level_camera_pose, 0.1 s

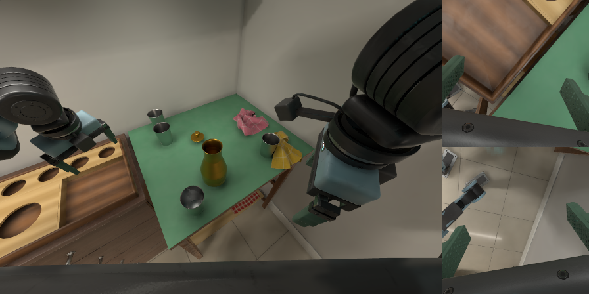R 156 246 118, 4 100 6, 48 -7 87, 110. L -364 332 264, -19 96 19, 49 -7 87, 110. Base. Camera 505, 0 75 66, 100 0 0
R539562280504600506548493587110 L409583316481596519549493587110 B500500500

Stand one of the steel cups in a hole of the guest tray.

R539562279 B517488441
